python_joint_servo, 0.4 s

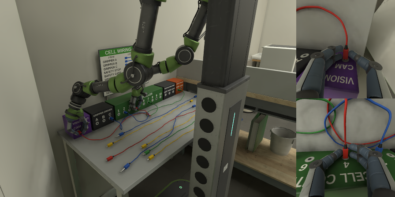R joints -35 14 59 -31 -89 -55, 462 -12 847, 3 10 -99, -11 99 10, 15, tips 0 -15 144, 12 17 147, -12 17 147. L joints 20 4 72 -34 -63 -101, 461 402 847, 4 -11 -99, 6 99 -11, 13, tips 0 15 144, 12 -14 147, -12 -15 146. Torso joints 826. Base. Camera -431 777 1397, 65 -66 -38, -72 -70 -2
right.servo_j([-0.610, 0.248, 1.024, -0.537, -1.556, -0.968])
right.gripper.move(0.015)
right.move_thumb(0.000, -0.015, 0.144)
right.move_index(0.012, 0.017, 0.147)
right.move_middle(-0.012, 0.017, 0.147)
left.servo_j([0.356, 0.076, 1.251, -0.585, -1.098, -1.759])
left.gripper.move(0.013)
left.move_thumb(0.000, 0.015, 0.144)
left.move_index(0.012, -0.014, 0.147)
left.move_middle(-0.012, -0.015, 0.146)
torso.move(0.826)
base.move(0.000, 0.000, 0.000)

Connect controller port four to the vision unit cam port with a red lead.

right.servo_j([-0.612, 0.242, 1.031, -0.530, -1.558, -0.950])
right.move_index(0.012, 0.018, 0.147)
right.move_middle(-0.012, 0.017, 0.146)
left.servo_j([0.360, 0.060, 1.267, -0.582, -1.074, -1.792])
left.gripper.move(0.012)
left.move_thumb(0.000, 0.014, 0.144)
left.move_index(0.012, -0.013, 0.146)
left.move_middle(-0.012, -0.014, 0.146)
